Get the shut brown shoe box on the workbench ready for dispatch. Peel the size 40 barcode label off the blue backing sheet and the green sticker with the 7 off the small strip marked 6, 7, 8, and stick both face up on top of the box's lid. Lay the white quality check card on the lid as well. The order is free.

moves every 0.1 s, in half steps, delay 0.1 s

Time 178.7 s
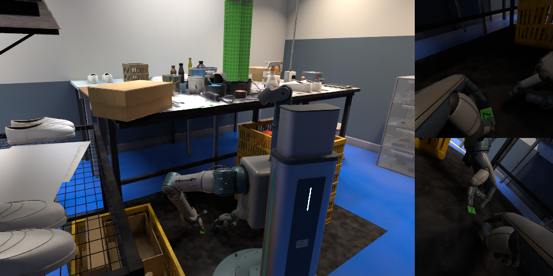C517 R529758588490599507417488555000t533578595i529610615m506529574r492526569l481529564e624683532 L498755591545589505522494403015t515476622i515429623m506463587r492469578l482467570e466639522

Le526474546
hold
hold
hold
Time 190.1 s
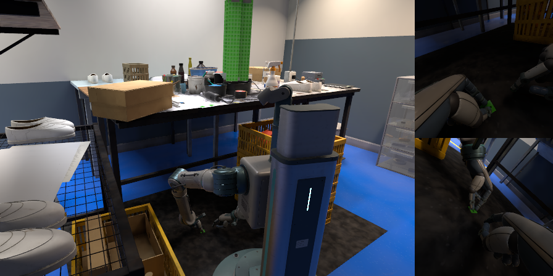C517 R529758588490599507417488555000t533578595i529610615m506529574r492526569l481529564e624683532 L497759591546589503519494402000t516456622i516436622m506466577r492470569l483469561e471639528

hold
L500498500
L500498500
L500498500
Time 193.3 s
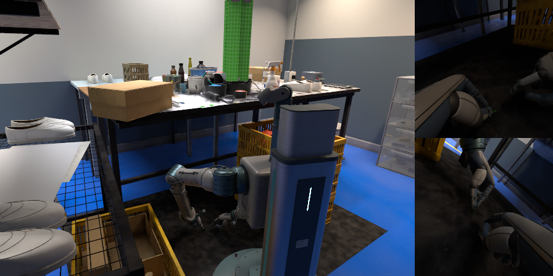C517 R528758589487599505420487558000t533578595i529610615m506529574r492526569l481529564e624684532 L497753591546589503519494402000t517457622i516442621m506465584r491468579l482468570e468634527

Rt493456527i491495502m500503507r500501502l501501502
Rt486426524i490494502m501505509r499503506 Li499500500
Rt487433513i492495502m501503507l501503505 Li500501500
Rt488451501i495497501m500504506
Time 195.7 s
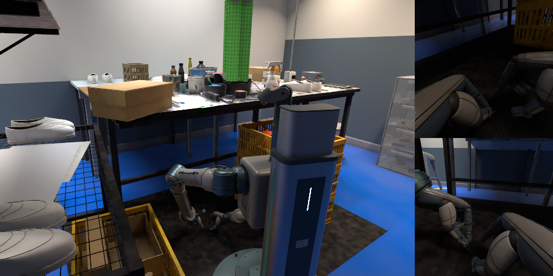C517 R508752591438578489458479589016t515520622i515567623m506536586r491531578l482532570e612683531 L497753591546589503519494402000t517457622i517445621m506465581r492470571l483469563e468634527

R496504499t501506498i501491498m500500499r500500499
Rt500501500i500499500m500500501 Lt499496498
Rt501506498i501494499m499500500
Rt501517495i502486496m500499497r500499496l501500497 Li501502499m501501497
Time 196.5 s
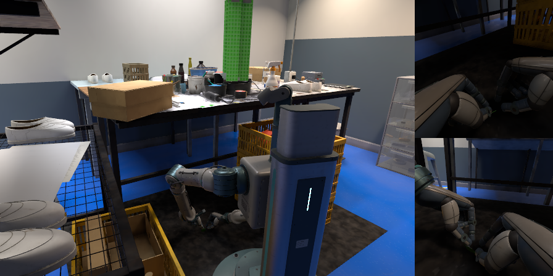C517 R506753591439578489458479589003t515532621i516563622m506536586r492531577l482532569e609682532 L497753591546589503519494402000t517457622i517445621m506465581r492470571l483469563e468634527

hold
hold
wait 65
R495502497
R490508493
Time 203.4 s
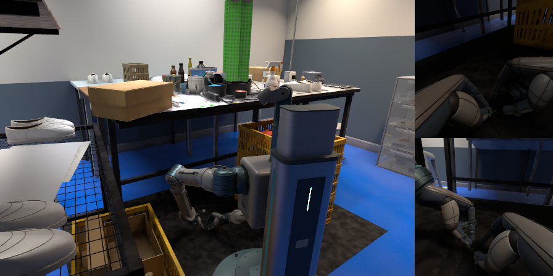C517 R505753590439578489458479589005t515530622i516565622m506536587r492531578l482532570e609682532 L497753591546589503519494402000t517457622i517445620m506465581r492470571l483469563e468634527

R489512495
R490514497
R490512497
R491512499
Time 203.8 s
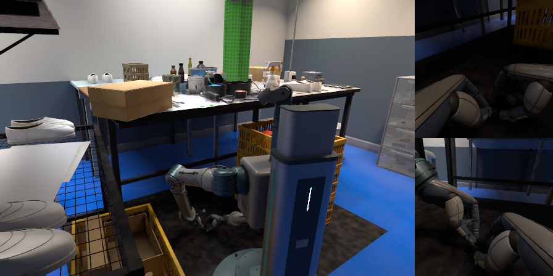C517 R503756590439578489458479589005t515530622i516565622m506536587r492531578l482532570e606681533 L497753591546589503519494402000t517457622i517445620m506465581r492470571l483469563e468634527

R493510500
R493508500
R496506499
R498504499
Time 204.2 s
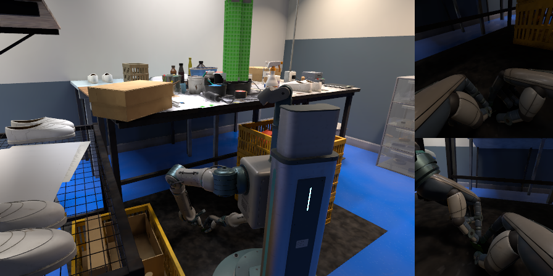C517 R502758589438578489458479589005t515530622i516565622m506536587r492531578l482532570e603679535 L497753591546589503519494402000t517457622i517445620m506465581r492470571l483469563e468634527

hold
hold
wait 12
Rt500505500i499502501
Rt500506500
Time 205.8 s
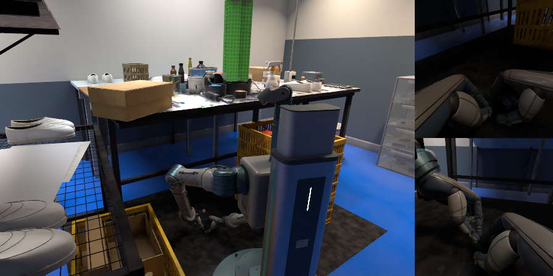C517 R502758589439578489458479589005t515530622i516565622m506536587r492531578l482532570e602679535 L497753591546589503519494402000t517457622i517445620m506465581r492470571l483469563e468634527

Ri499501500
Rt500505500i500496500
Rt500504500
Rt500504500i500498500
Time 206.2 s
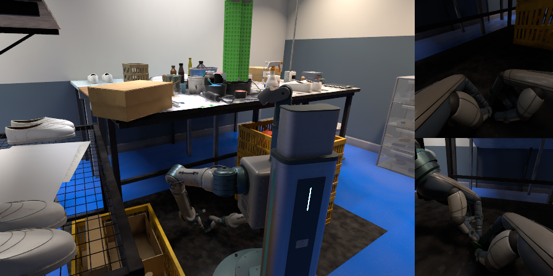C517 R502758589439578489458479589000t515537622i515565623m506536587r492531578l482532570e602679535 L497753591546589503519494402000t517457622i517445620m506465581r492470571l483469563e468634527

Rt500504500i500497500
Rt500504500i501496499
Rt500505499i501495499
Rt500505499
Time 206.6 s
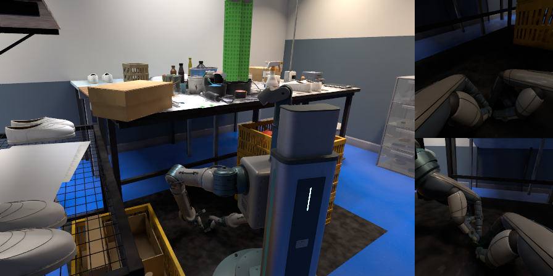C517 R502758589439578489458479589000t515539623i516562622m506536587r492531578l482532570e602679535 L497753591546589503519494402000t517457622i517445620m506465581r492470571l483469563e468634527

Ri499504501
hold
Ri499503501
Ri501497499
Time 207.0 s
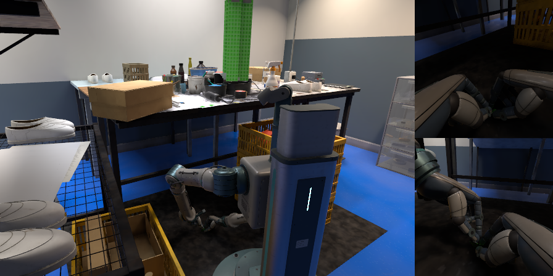C517 R502758589439578489458479589000t515541623i516563622m506537587r492531578l482532570e602679535 L497753591546589503519494402000t517457622i517445620m506465581r492470571l483469563e468634527

hold
hold
Rt500501499i499505501
Ri499506501
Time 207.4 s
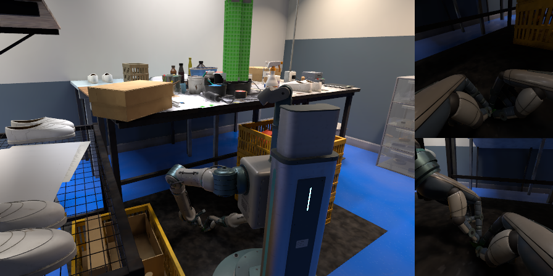C517 R502758589439578489458479589000t516541623i517560621m506537587r492531578l482532570e602679535 L497753591546589503519494402000t517457622i517445620m506465581r492470571l483469563e468634527

hold
Rt499500499i499501500
Rt499500500i499501501
hold
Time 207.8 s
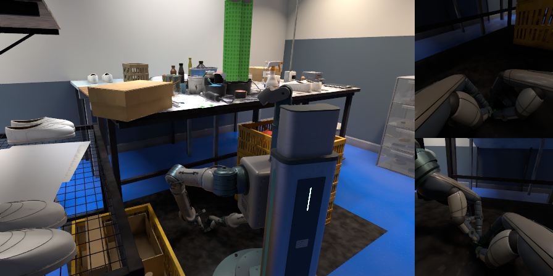C517 R502758589439578489458479589000t515539622i515565622m506536587r492531578l482532570e602679535 L497753591546589503519494402000t517457622i517445620m506465581r492470571l483469563e468634527

Rt500499500i500499500
Ri501497500
Ri501496499
hold
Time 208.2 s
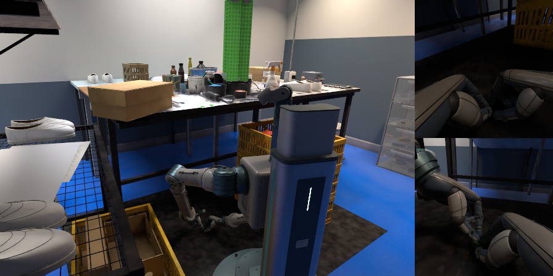C517 R502758589439578489458479589000t515538622i516563622m506536587r492531578l482532570e602679535 L497753591546589503519494402000t517457622i517445620m506465581r492470571l483469563e468634527

hold
Ri499503501
Ri499505501
Ri499503501
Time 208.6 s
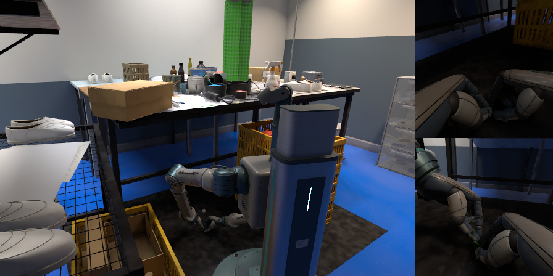C517 R502758589439578489458479589000t515538622i516564622m506536587r492531578l482532570e602679535 L497753591546589503519494402000t517457622i517445620m506465581r492470571l483469563e468634527

Ri500498500
Ri501496499
Ri501495499
Ri500498500
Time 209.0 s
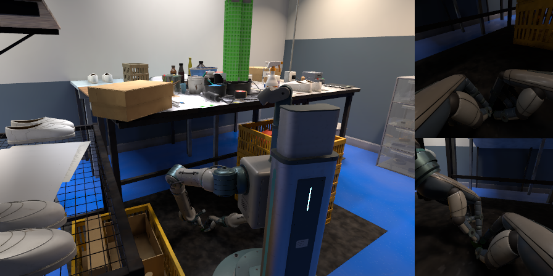C517 R502758589439578489458479589000t515538622i516561622m506536587r492531578l482532570e602679535 L497753591546589503519494402000t517457622i517445620m506465581r492470571l483469563e468634527

Ri499503501
Ri499503501
Ri501497500
Ri501496499
Ri501495499
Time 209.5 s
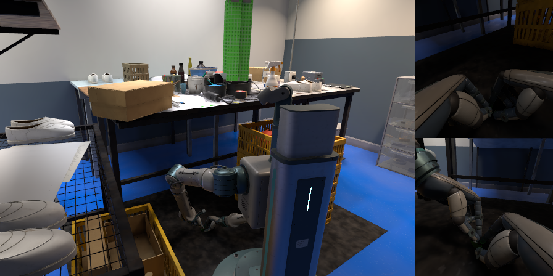C517 R502758589439578489458479589000t515538622i516561622m506536587r492531578l482532570e602679535 L497753591546589503519494402000t517457622i517445620m506465581r492470571l483469563e468634527

Ri501495499
Ri500496499
hold
Ri500497499
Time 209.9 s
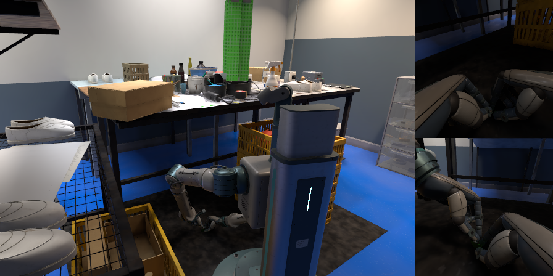C517 R502758589439578489458479589000t515538622i517555621m506536587r492531578l482532570e602679535 L497753591546589503519494402000t517457622i517445620m506465581r492470571l483469563e468634527

hold
hold
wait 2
Ri500501500
Rt500502499i500504501
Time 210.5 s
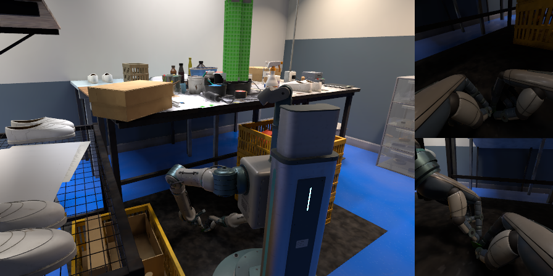C517 R502758589439578489458479589000t515538622i517553620m506536587r492531578l482532570e602679535 L497753591546589503519494402000t517457622i517445620m506465581r492470571l483469563e468634527

Rt500506498i500499500m500500498r500500498l501500499
Rt499505500i498509502m501500500r500500499l501500500
Ri499506501
Ri500497499m500500501
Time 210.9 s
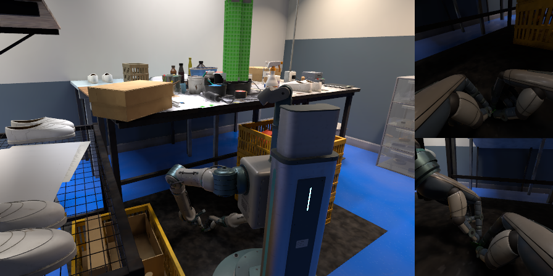C517 R502758589439578489458479589000t516541621i517556621m506536586r492531578l482532570e602679535 L497753591546589503519494402000t517457622i517445620m506465581r492470571l483469563e468634527

Rt499504500i500497500
Ri499504501
Ri500503501
Ri500497499
